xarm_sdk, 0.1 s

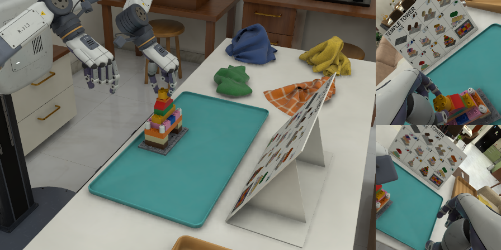R 479 -140 267, 0 0 -100, 100 -4 0, 30, tips 15 15 124, 15 78 125, 7 43 74, -10 40 66, -21 39 59. L 554 62 174, 0 0 -100, -100 3 0, 15, tips 15 -26 124, 16 -66 125, 6 -45 63, -10 -43 56, -22 -42 50. Camera 1073 -1005 800, -32 78 -53, 92 39 2
right.set_servo_cartesian([478.8, -140.2, 267.4, 179.8, -0.1, 87.9])
right.set_gripper_position(270)
right.move_thumb(15.0, 15.2, 124.4)
right.move_index(15.3, 77.9, 125.3)
right.move_middle(6.6, 43.5, 74.3)
right.move_ring(-9.9, 40.4, 65.7)
right.move_little(-21.4, 39.4, 59.4)
left.set_servo_cartesian([554.3, 62.1, 173.7, 180.0, 0.3, -91.6])
left.set_gripper_position(130)
left.move_thumb(14.8, -25.9, 124.0)
left.move_index(15.6, -66.3, 125.1)
left.move_middle(6.4, -44.8, 62.6)
left.move_ring(-10.0, -43.0, 55.7)
left.move_little(-22.0, -41.9, 50.4)

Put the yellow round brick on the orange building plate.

right.set_servo_cartesian([479.0, -140.0, 267.2, 179.8, -0.1, 87.9])
right.set_gripper_position(267)
right.move_index(15.2, 77.4, 125.3)
right.move_middle(6.6, 43.5, 74.4)
right.move_ring(-10.0, 40.4, 64.9)
right.move_little(-20.8, 39.5, 58.8)
left.set_servo_cartesian([552.5, 62.8, 165.1, 179.1, 0.3, -91.6])
left.set_gripper_position(2)
left.move_thumb(17.0, -48.2, 116.9)
left.move_index(18.6, -44.9, 118.0)
left.move_middle(6.4, -44.8, 62.5)
left.move_ring(-10.1, -43.2, 55.6)
left.move_little(-21.3, -41.1, 51.1)
